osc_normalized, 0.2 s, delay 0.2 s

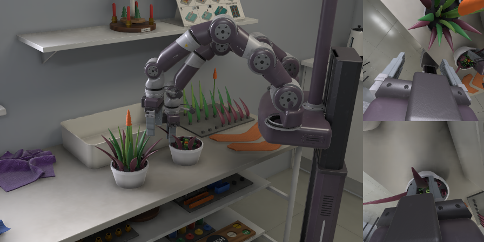R 521 -25 119, 2 0 -100, 46 -89 1, 28. L 523 238 283, 0 0 -100, 0 -100 0, 94. Base. Camera 143 1649 922, 18 -90 -39, -98 -20 2

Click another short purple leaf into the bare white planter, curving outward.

[0.003, -0.002, -0.041, 0.000, 0.000, 0.000, 1.00, 0.000, 0.000, 0.000, 0.000, 0.000, 0.000, -1.00, 0.000, 0.000, 0.000]
